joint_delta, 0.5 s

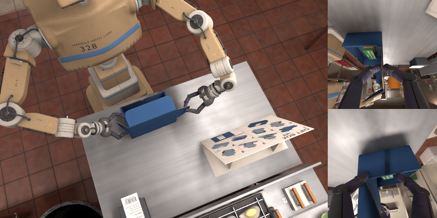R joints 84 39 -106 97 -29 14 -11, 423 -89 908, 7 72 -69, -95 27 18, 65, tips 0 -41 146, 0 41 146. L joints 101 23 -129 42 -36 73 -46, 526 207 1005, -10 -70 -71, 99 -13 -1, 3, tips 0 10 146, 0 -10 146. Torso joints 517. Base. Camera 783 -83 2081, -27 17 -95, 50 87 1

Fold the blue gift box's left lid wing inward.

R493497494508504471492485t500500500i500496502 L492679705788412206591497t500486494i500519491 B500500500
